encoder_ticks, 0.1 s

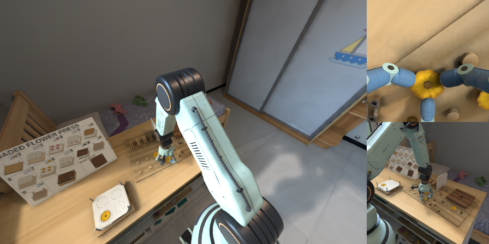R joints 1 39 115 1 20 -19, 426 -10 15, -1 0 -100, 96 28 -1, 33, tips 0 -25 132, 21 12 131, -22 12 131. Torso joints 295. Base. Camera 36 161 751, 57 -43 -70, -60 -80 0
2064,2491,3352,2060,2280,1837,33,0,-25,132,21,12,131,-22,12,131,295,0,0,2048

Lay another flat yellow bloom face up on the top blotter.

2057,2465,3359,2057,2299,1847,19,0,-24,131,18,11,130,-19,11,130,295,0,0,2048
